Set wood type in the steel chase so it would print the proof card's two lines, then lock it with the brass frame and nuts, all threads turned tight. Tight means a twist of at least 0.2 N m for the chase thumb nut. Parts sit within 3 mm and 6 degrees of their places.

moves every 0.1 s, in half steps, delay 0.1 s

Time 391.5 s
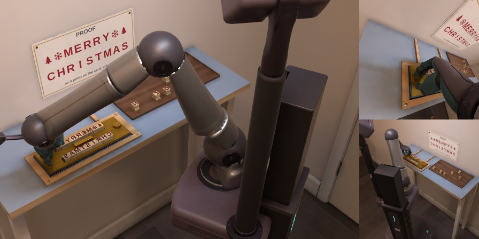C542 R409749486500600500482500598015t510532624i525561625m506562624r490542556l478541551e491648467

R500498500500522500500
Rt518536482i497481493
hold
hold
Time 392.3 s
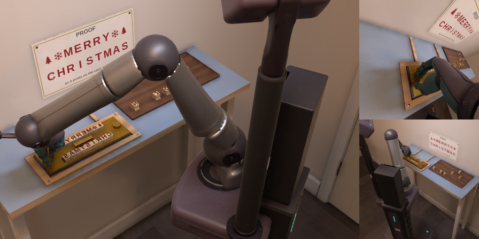C542 R410749486500600500498500600015t511532624i524563625m506561624r490543556l478541551e488650465

hold
hold
R497498501499514502500
R497498501499524502500
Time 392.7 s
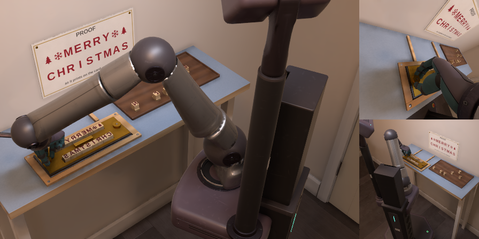C542 R410749486500600500502500600015t512532624i524562625m506561624r490543556l478541551e486651465

R497498501499522502500
hold
hold
hold
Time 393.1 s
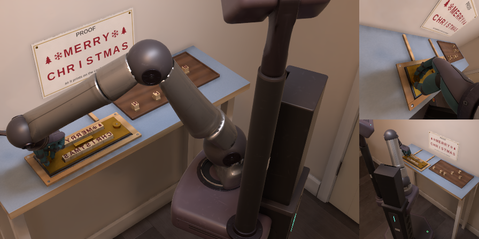C542 R410749486500600500512500599015t512532624i524562625m506561624r490543556l478541551e485652464

R497498501499514502500
R497498501499524502500e481512504
R496498502499522502500
R496498502500514500500i496479491m499485492
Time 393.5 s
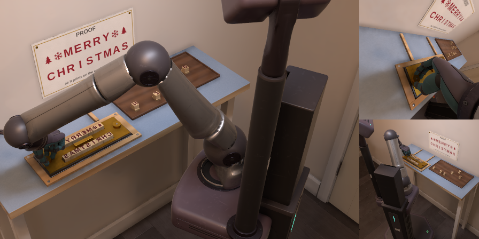C542 R410749485500600500520500598014t512532624i525563625m506560624r490543556l478541551e484653464

hold
hold
Ri494479491m500488494
R495498504499504502500
